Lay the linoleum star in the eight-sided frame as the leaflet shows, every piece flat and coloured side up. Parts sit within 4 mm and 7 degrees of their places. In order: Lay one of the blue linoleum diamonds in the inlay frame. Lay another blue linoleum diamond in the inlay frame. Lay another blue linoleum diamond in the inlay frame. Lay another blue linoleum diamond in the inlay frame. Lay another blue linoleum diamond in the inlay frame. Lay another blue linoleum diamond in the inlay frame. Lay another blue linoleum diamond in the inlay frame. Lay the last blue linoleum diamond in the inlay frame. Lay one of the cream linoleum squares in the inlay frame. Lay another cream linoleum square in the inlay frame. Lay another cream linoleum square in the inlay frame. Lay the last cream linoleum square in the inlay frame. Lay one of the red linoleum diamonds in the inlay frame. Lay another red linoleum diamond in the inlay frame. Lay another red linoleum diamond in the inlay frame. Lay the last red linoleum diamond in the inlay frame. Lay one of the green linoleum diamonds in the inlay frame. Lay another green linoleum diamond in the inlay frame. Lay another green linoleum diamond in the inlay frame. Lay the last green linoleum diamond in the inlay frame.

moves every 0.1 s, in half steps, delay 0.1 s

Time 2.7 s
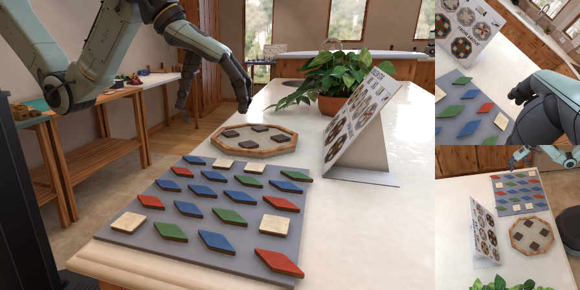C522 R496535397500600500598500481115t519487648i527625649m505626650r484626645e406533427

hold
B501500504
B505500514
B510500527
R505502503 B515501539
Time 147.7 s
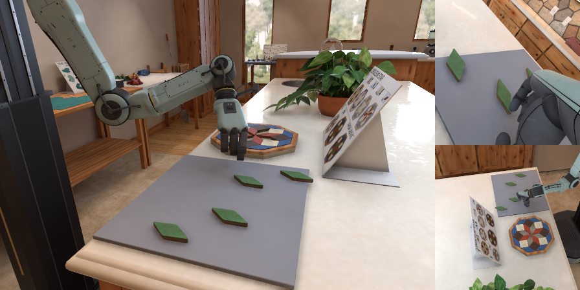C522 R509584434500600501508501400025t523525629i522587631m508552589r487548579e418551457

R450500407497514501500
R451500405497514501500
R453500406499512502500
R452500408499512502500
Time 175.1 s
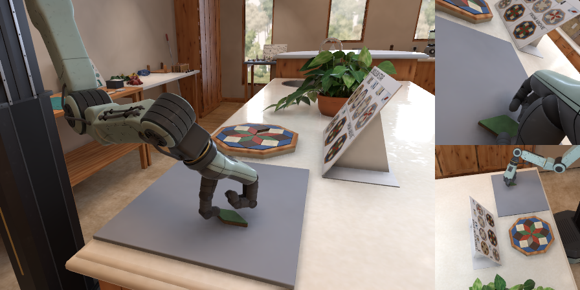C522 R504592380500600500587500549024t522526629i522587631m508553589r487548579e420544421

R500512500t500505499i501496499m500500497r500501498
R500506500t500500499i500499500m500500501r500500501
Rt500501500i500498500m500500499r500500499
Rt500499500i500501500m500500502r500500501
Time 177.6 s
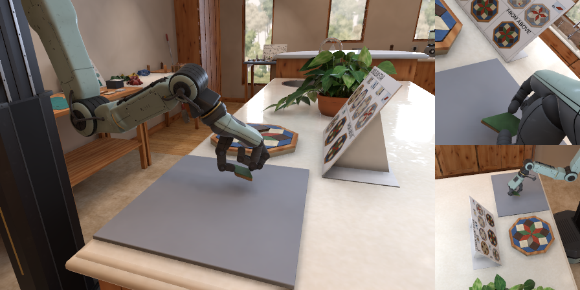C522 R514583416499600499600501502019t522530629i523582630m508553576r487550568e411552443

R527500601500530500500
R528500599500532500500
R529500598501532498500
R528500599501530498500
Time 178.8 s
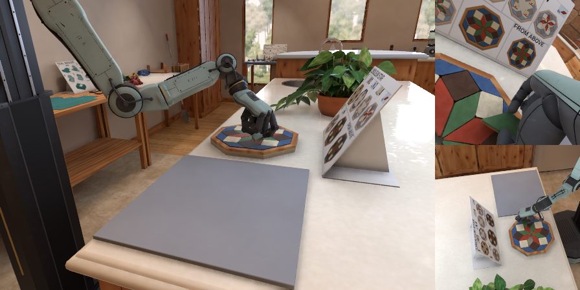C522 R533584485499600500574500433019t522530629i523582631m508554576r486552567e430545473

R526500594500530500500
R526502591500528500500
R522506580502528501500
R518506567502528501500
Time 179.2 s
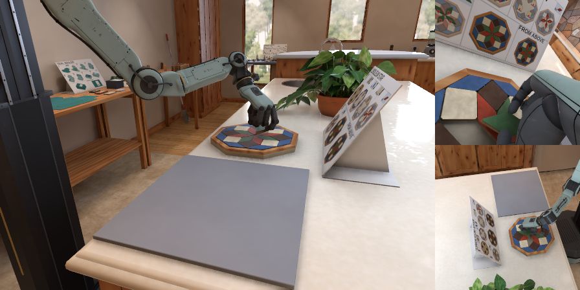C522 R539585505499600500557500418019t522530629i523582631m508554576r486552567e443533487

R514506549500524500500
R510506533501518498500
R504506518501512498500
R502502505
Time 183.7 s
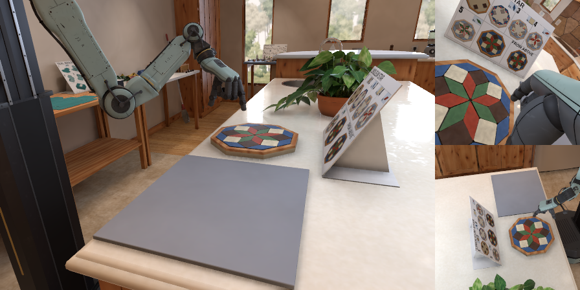C522 R506559499500600500582500443082t519487647i519625648m508552589r487549580e417549475

hold
hold
hold
hold
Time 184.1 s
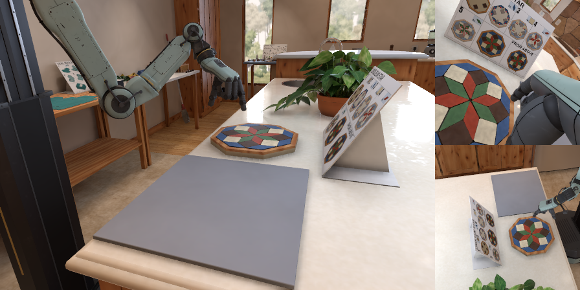C522 R506559499500600500582500443082t519487647i519625648m508552589r487549580e417549475

hold
hold
hold
hold
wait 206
done
